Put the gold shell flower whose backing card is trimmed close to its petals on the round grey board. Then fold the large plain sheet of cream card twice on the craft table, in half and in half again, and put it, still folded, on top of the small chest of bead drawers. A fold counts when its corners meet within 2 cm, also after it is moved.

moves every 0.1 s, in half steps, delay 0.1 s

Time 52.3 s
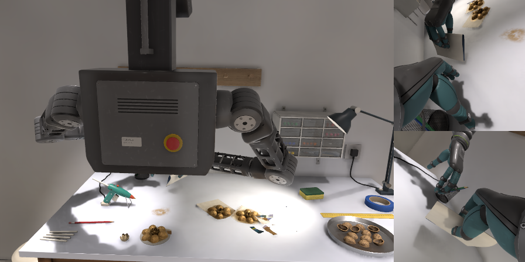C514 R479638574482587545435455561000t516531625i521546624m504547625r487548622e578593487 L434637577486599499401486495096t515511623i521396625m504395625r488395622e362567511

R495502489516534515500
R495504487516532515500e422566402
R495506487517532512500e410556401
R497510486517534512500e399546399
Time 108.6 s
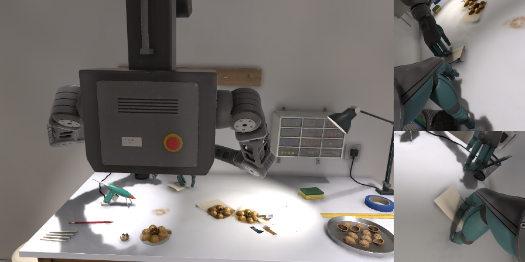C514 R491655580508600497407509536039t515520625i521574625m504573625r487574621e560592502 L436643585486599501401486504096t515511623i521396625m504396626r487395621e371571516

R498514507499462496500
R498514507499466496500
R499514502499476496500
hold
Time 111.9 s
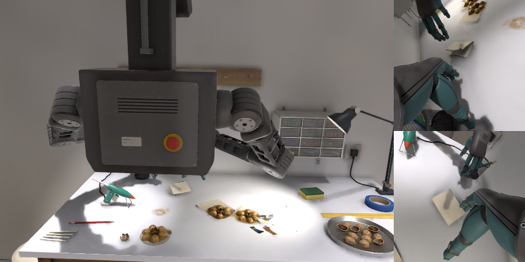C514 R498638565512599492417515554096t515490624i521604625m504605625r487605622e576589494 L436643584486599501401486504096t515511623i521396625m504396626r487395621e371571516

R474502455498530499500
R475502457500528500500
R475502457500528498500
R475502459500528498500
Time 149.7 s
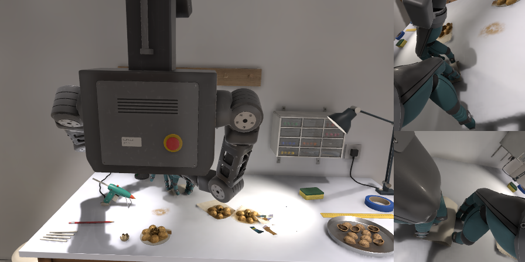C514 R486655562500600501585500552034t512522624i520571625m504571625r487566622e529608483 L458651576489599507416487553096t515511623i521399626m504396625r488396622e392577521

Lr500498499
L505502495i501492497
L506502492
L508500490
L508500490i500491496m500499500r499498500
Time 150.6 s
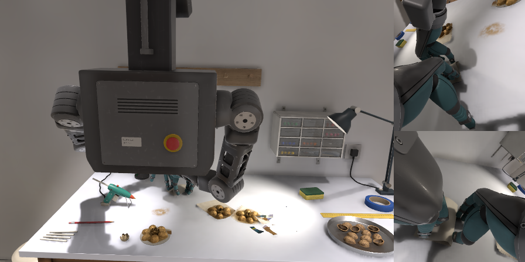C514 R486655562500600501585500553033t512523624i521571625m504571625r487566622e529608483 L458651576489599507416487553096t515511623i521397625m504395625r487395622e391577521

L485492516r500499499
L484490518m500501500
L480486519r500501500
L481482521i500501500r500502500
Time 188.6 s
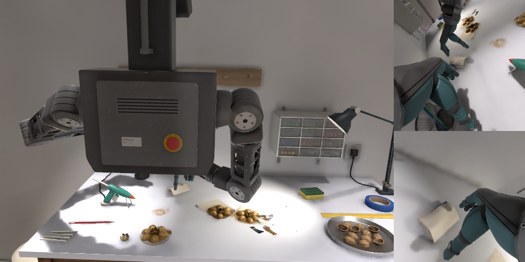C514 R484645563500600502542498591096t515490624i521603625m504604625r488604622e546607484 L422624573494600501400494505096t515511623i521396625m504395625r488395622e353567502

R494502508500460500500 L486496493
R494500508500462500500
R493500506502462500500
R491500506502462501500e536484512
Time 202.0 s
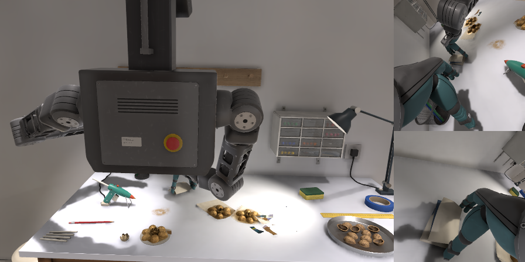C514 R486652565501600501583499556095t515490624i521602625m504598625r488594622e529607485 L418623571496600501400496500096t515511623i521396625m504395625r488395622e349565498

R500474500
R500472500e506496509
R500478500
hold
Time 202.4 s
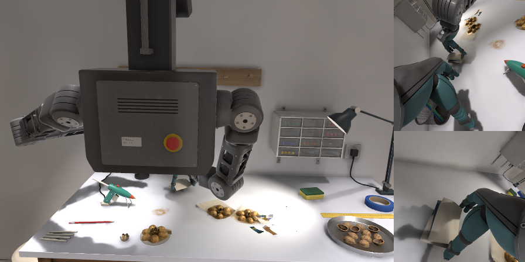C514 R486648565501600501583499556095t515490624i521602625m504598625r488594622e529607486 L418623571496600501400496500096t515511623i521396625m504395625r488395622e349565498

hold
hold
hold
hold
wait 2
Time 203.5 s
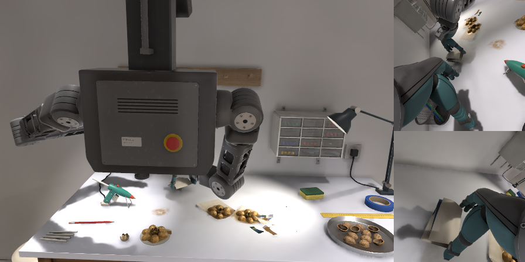C514 R486646565501600501583499556096t515490623i521605625m504601625r488601622e530606487 L418623571496600501400496500096t515511623i521396625m504395625r488395622e349565498

Ri500497501
Rt500503501
Ri500496501
hold
Rt501504501
Ri500496501
hold
Rt500504501
R500506500
R500516500
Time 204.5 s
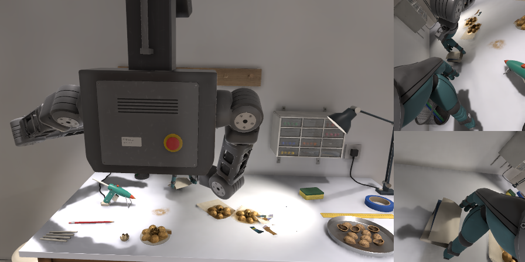C514 R486646565501600501583499556096t515490624i521603625m504602625r488603622e530606487 L418623571496600501400496500096t515511623i521396625m504395625r488395622e349565498

R500526500i500495501
R500530500t500505501
R500532500
R500528500i499496501
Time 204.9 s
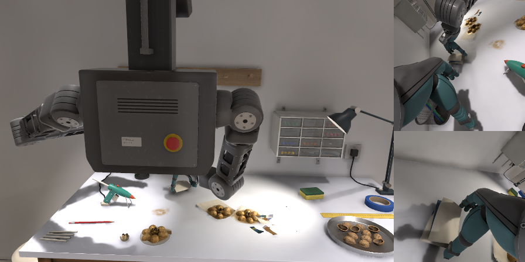C514 R486651565501600501583499556096t515491624i521602625m504602625r488603622e529607486 L418623571496600501400496500096t515511623i521396625m504395625r488395622e349565498

R500522500
Rt500505500i499495501
Rt500504500i499493502
Ri499492502
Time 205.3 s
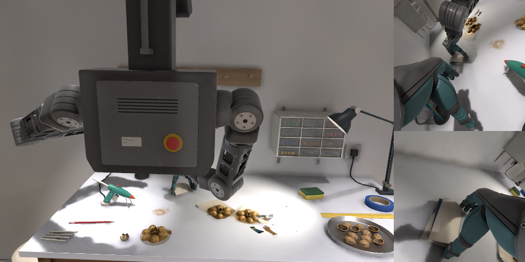C514 R486655565501600501583499556096t515491623i521603625m504602625r488603622e529607485 L418623571496600501400496500096t515511623i521396625m504395625r488395622e349565498

Ri500490503
Ri500489503
Rt499503501i500488503
Rt499504501i499488503m500498500r500498500
Rt499498500i499496501m500506499r500506499
Rt500499500i499498500
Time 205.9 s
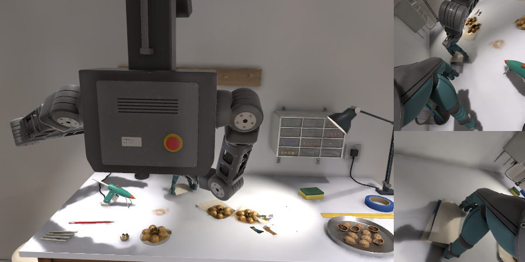C514 R486655565501600501583499556096t515491623i521601626m504602625r488603622e529607485 L418623571496600501400496500096t515511623i521396625m504395625r488395622e349565498

Rt501500500i500499500
Rt501503501i500502500
Ri500504499
Rt501503501i500505498
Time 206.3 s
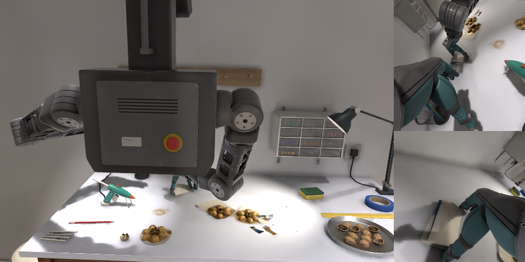C514 R486655565501600501583499556096t515487622i521600626m504608624r488609621e529607485 L418623571496600501400496500096t515511623i521396625m504395625r488395622e349565498

Ri500504499
R500500500t500499500i501504498
hold
Rt500497499
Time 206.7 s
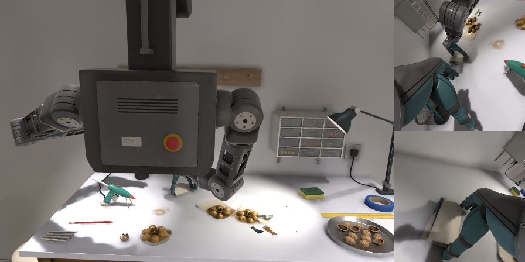C514 R486655565501600501583499556096t516489623i521605624m504608624r488609621e529607485 L418623571496600501400496500096t515511623i521396625m504395625r488395622e349565498

hold
Rt500498499
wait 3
Rt500504502i500497502m500496501r500495501
hold
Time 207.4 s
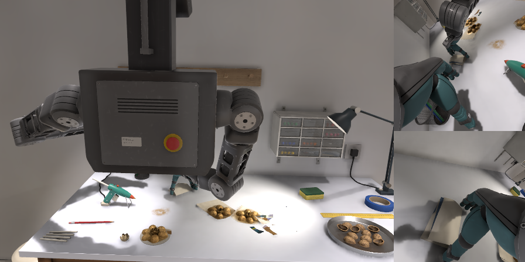C514 R486655565501600501583499556096t515486622i521608623m504608624r488609621e529607485 L418623571496600501400496500096t515511623i521396625m504395625r488395622e349565498

Ri500496502m500496501
Rt500503501i500496501m500496500r500497500
Rt500503501
Rt500501500i499500500m500499500r500496500
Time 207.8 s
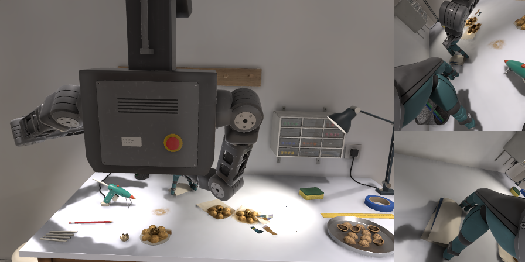C514 R486655565501600501583499556096t515489623i521604625m504603625r488603622e529607485 L418623571496600501400496500096t515511623i521396625m504395625r488395622e349565498

Rt500503501i500498501m500498501r500494500
hold
Ri500497501m500498500
Rt500503501
hold
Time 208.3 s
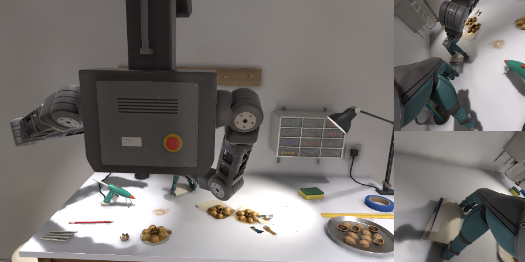C514 R486655565501600501583499556096t515490624i521605625m504600625r488597621e529607485 L418623571496600501400496500096t515511623i521396625m504395625r488395622e349565498

hold
R500490500
R500478500
R500468500
R500466500
R500464500
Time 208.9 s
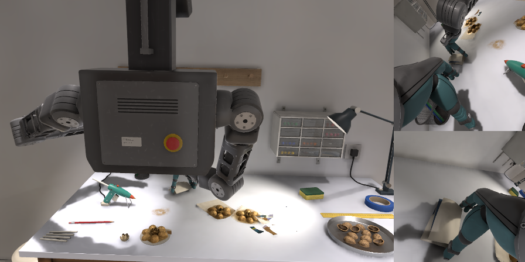C514 R486651565501600501583499556096t515490624i521604625m504600625r488597621e529607486 L418623571496600501400496500096t515511623i521396625m504395625r488395622e349565498

R500466500
R500478502
R500490502
hold
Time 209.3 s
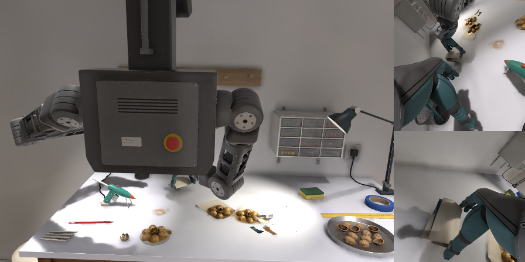C514 R486645565501600501583499556096t515490624i521604625m504600625r488597621e529607486 L418623571496600501400496500096t515511623i521396625m504395625r488395622e349565498

hold
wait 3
Re516492517
Re537480540
Re551468557
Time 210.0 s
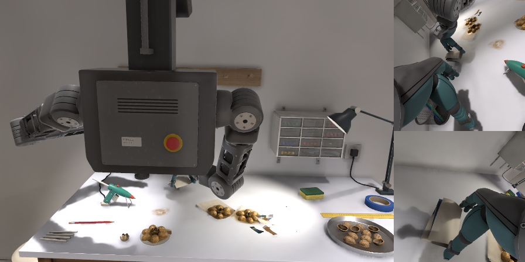C514 R486645565500600501583499556096t515490624i521604625m504600625r488597621e530606487 L418623571496600501400496500096t515511623i521396625m504395625r488395622e349565498

Re550462562
Re546456561
R498500499e540450560
Re533446560
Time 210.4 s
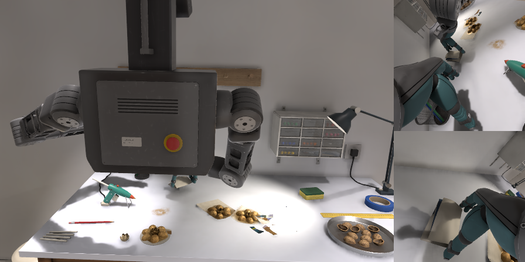C514 R486645565501600501583498556096t515490624i521604625m504600625r488597621e540599499 L418623571496600501400496500096t515511623i521396625m504395625r488395622e349565498

Re528442557
R500498500e522440554
Re517434553
Re511432553
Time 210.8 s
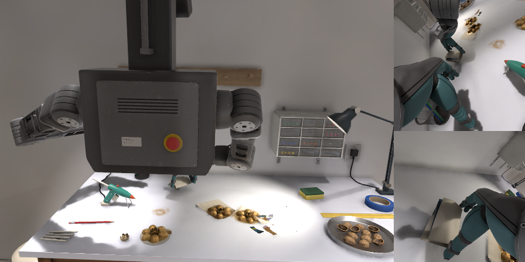C514 R486645565501600501583498556096t515490624i521604625m504600625r488597621e546588510 L418623571496600501400496500096t515511623i521396625m504395625r488395622e349565498

Re504428550
Re499426546
Re492422543
Re485422541
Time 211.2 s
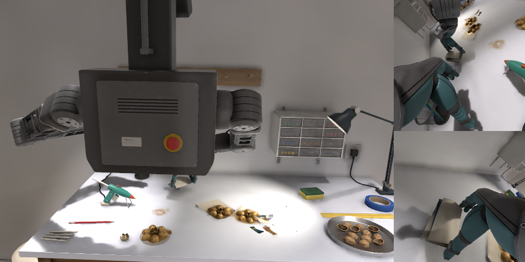C514 R486645565501600501583498556096t515490624i521604625m504600625r488597621e547574520 L418623571496600501400496500096t515511623i521396625m504395625r488395622e349565498

Re477418539
R498500499e469416534
Re464418528
R498498499e460418522
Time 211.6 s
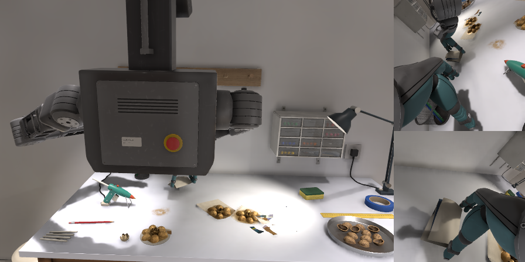C514 R486645565501600501583498556096t515490624i521604625m504600625r488597621e543557528 L418623571496600501400496500096t515511623i521396625m504395625r488395622e349565498

R502486500e479438514
R506470501e499466506
R512450499e523472503
R516438500e532462503
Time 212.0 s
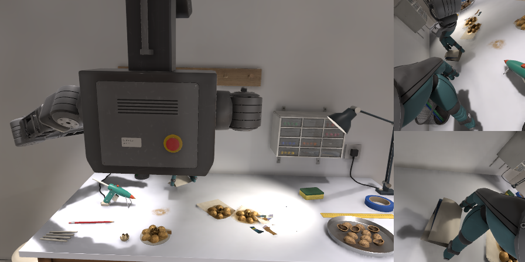C514 R486642565501600501583499556096t515490624i521604625m504600625r488597621e539545531 L418623571496600501400496500096t515511623i521396625m504395625r488395622e349565498

R525426500e539454501
R539418499500502498500e553444497
R555414499500504500500e562440491
R568420500498504500500
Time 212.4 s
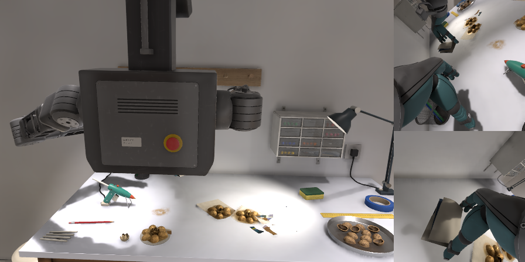C514 R491628565501600501583499556096t515490624i521604625m504600625r488597621e547536531 L418623571496600501400496500096t515511623i521396625m504395625r488395622e349565498

R574420500498506500500
R576424500
R576422498500504498500
R576422498500504498500e573448461
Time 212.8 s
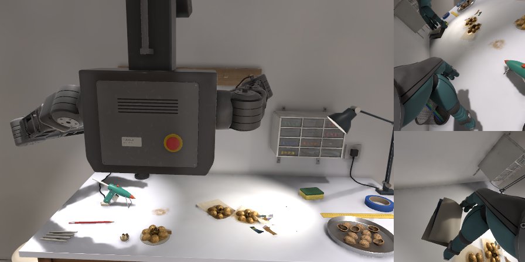C514 R505612565501600501585499553096t515490624i521604625m504600625r488597621e562526527 L418623571496600501400496500096t515511623i521396625m504395625r488395622e349565498

R574422500500506500500e566454459
R574422500500506500500e569454452
R576422500
R576422500500504500500
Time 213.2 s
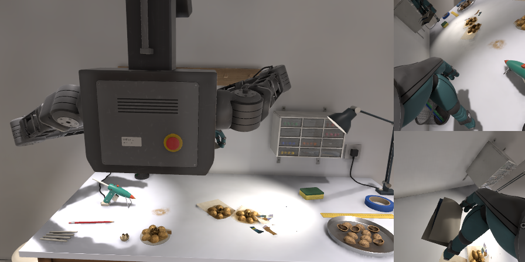C514 R520597565501600501587499550096t515490624i521604625m504600625r488597621e576517518 L418623571496600501400496500096t515511623i521396625m504395625r488395622e349565498

R576422500500506500500
R574422500
R577424502500504498500e550478442
R579426503500506498500e546480443
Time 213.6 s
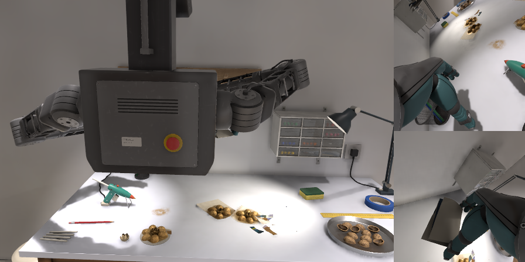C514 R536581565501600501588499548096t515490624i521604625m504600625r488597621e589511507 L418623571496600501400496500096t515511623i521396625m504395625r488395622e349565498

R582430509500506500500e542486444
R585434512500506500500
R588440515500506500500
R589444519500508498500
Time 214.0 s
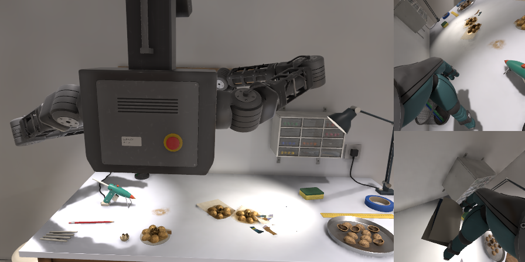C514 R552567567501600501590499544096t515490624i521604625m504600625r488597621e598509495 L418623571496600501400496500096t515511623i521396625m504395625r488395622e349565498

R591448525500508500500
R594452528500508500500e517498469
R596458530500508500500
R597464534500508498500
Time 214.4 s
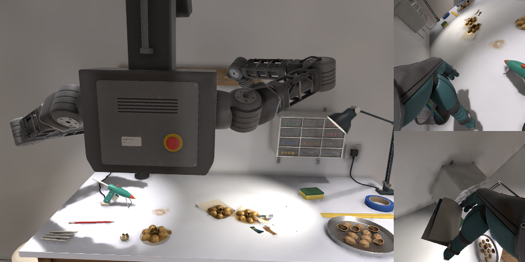C514 R570556571500600500592499539096t515490624i521604625m504600625r488597621e603509488 L418623571496600501400496500096t515511623i521396625m504395625r488395622e349565498

R596470538500508498500
R596472540502508500500
R596472538502510500500e497494503
R598472538502510500500e494496510
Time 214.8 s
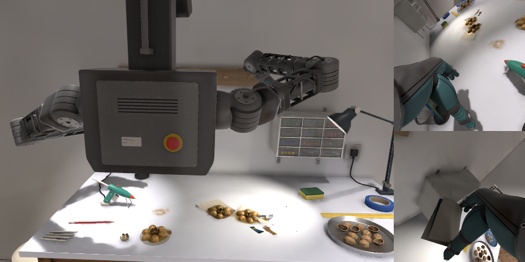C514 R589550578501600500594499534096t515490624i521604625m504600625r488597621e604510486 L418623571496600501400496500096t515511623i521396625m504395625r488395622e349565498

R597476542501510498500
R599486544500510500500
R598494546500508500500
R596502546502508500500
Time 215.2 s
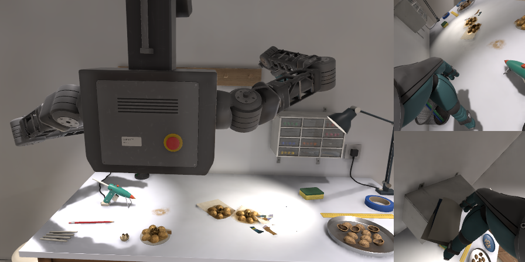C514 R609545586501600500596499528096t515490624i521604625m504600625r488597621e602509490 L418623571496600501400496500096t515511623i521396625m504395625r488395622e349565498

R590512546501508498500
R583520545501508498500
R567532537501506498500
R548540529502504500500
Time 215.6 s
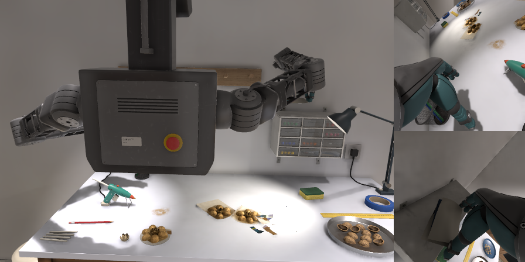C514 R627547595501600500597499522096t515490624i521604625m504600625r488597621e596511499 L418623571496600501400496500096t515511623i521396625m504395625r488395622e349565498

R527544518
R513540509e496508507
R503526503e501504498
hold
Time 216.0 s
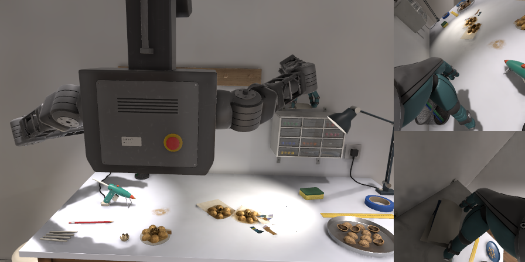C514 R634555599501600500598499521096t515490624i521604625m504600625r488597621e593514504 L418623571496600501400496500096t515511623i521396625m504395625r488395622e349565498

R500502500
hold
hold
R500502500
R500506502
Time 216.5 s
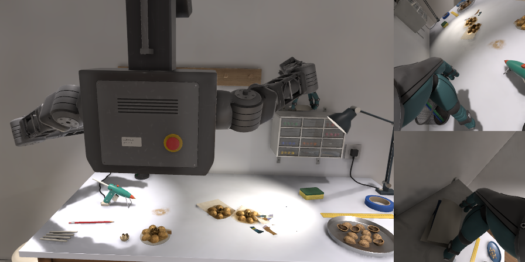C514 R635556599501600501598499521096t515490624i521604625m504600625r488597621e594515503 L418623571496600501400496500096t515511623i521396625m504395625r488395622e349565498

R500510502
R499512504
R499512504
R499510504
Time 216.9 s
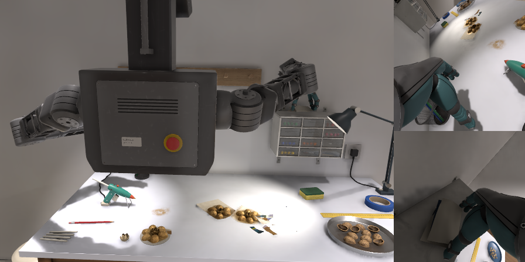C514 R635558600501600500598499521096t515490624i521604625m504600625r488597621e594515504 L418623571496600501400496500096t515511623i521396625m504395625r488395622e349565498

R500510502
R500512502
R500512500
R500512500
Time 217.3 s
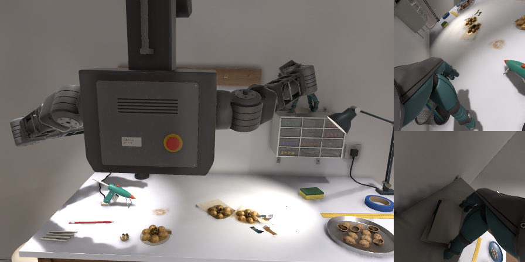C514 R635560600501600501598499521096t515490624i521604625m504600625r488597621e593516504 L418623571496600501400496500096t515511623i521396625m504395625r488395622e349565498

R500510500
R500510500
R500508500
R500508500
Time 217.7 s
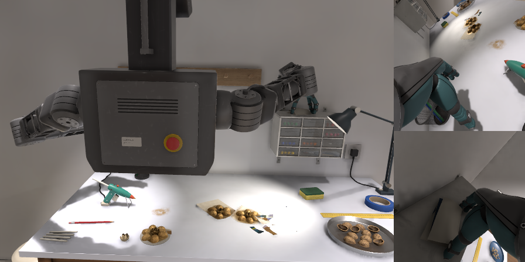C514 R635562600501600501598499521096t515490624i521604625m504600625r488597621e594517504 L418623571496600501400496500096t515511623i521396625m504395625r488395622e349565498

R500508500
R500508500
R500498500
hold
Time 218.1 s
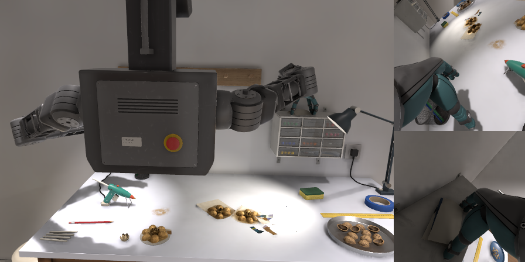C514 R635563601501600501598499521096t515489624i521605624m504600625r488597621e594518504 L418623571496600501400496500096t515511623i521396625m504395625r488395622e349565498

hold
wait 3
Rt500502501m500501500r500501500
R500498500t500499499i500501499m500505499r500506499
Rt500495498i500504498m500509498r500513498
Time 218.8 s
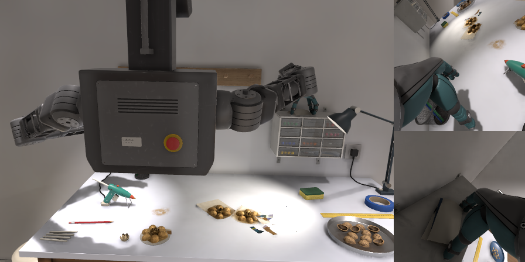C514 R635563600501600501598499521096t515489623i521605624m504600625r488597621e594518504 L418623571496600501400496500096t515511623i521396625m504395625r488395622e349565498

Rt500494497i500506497m500510498r500513498
Rt500494497i500509495r500509498
Rt500497498i500507496
hold
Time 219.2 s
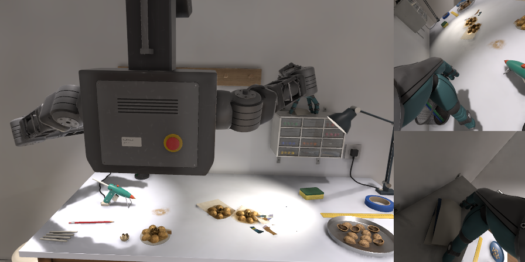C514 R635563600501600501598499521096t515482620i521608623m504611623r488611619e594517504 L418623571496600501400496500096t515511623i521396625m504395625r488395622e349565498

hold
hold
hold
R500482500
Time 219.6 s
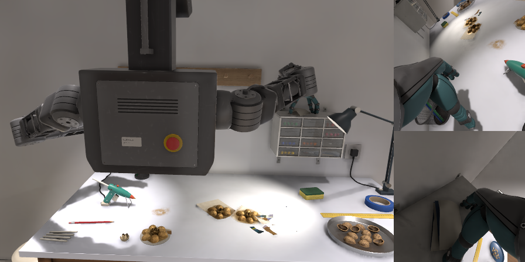C514 R635563600501600501598499521096t515483620i521608623m504611623r488611619e594517504 L418623571496600501400496500096t515511623i521396625m504395625r488395622e349565498

R500464498
R495440495
R485432489
R463434474
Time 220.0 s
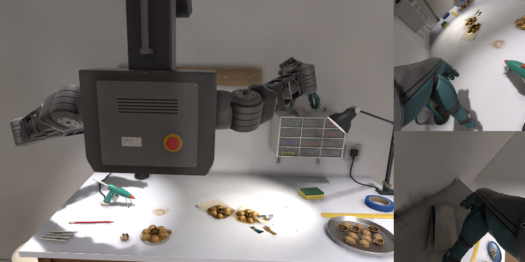C514 R634555600501600501598499520096t515482620i521608623m504611623r488611619e593515504 L418623571496600501400496500096t515511623i521396625m504395625r488395622e349565498

R443450461
R430466449e534478446
R425474448
R425478448
